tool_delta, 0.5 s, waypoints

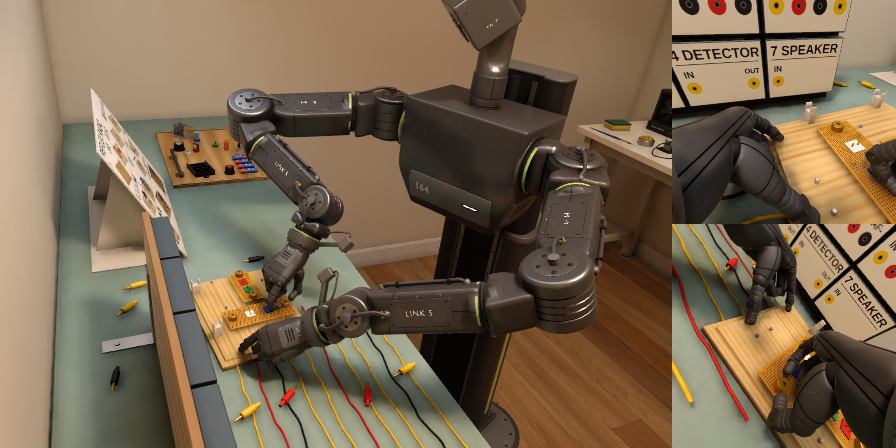R -48 655 855, 0 100 0, -69 1 -72, 12, tips 12 22 90, 15 57 92, 5 37 56, -8 34 50, -18 34 45. L -73 654 745, -32 76 56, 88 1 48, 57, tips 13 11 103, 13 -81 106, 5 -36 62, -9 -33 56, -18 -33 51. Base. Camera 679, 4 48 88, 100 -8 0

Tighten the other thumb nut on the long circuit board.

R492527484492500443499t501500500i499500500m500500505r500501506l500499503 L497501503499500499498t501499500i498505501m500500501r500500500l500500500 B500500500
